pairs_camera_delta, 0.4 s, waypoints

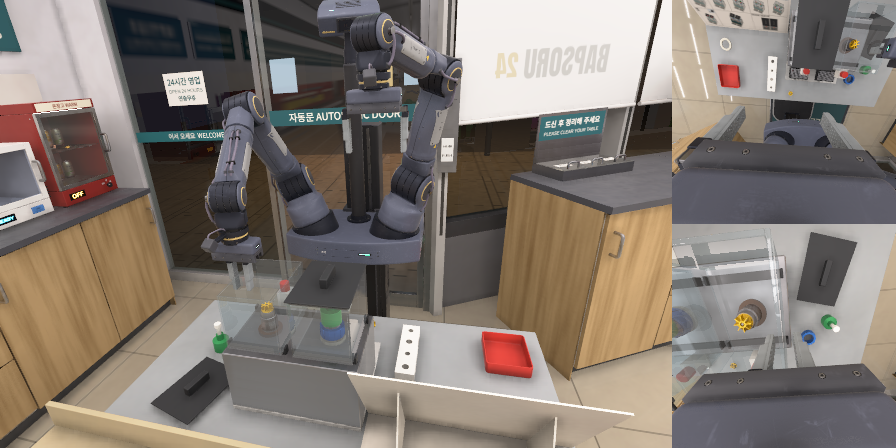R -228 148 909, 7 93 37, -96 -4 27, 26. L 87 -170 816, 7 93 37, -96 -4 27, 110. Base. Camera 1460, -7 -93 -37

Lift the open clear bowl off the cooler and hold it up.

R: position x=+0 y=+0 z=+0 rotation rx=-0.1 ry=+0.0 rz=-0.2 grip=-26 | base forward=+0 left=+0 turn_left=+0.0
